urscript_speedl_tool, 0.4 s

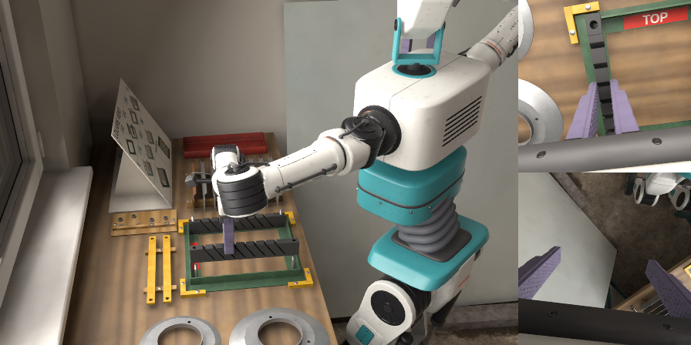R 459 724 1814, 0 100 0, -68 0 -74, 128. L -85 1022 1323, -1 100 0, -12 0 99, 18. Base. Camera 1135, 0 52 85, 100 1 0

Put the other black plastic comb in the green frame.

speedl(in_tool([0.000, 0.000, 0.000, 0.00, 0.00, 0.00]), a=5) # right
rq_move(0) # right
speedl(in_tool([0.003, 0.007, 0.038, 0.01, -0.02, 0.01]), a=5) # left
rq_move(255) # left
set_base([0.000, 0.000, 0.000])
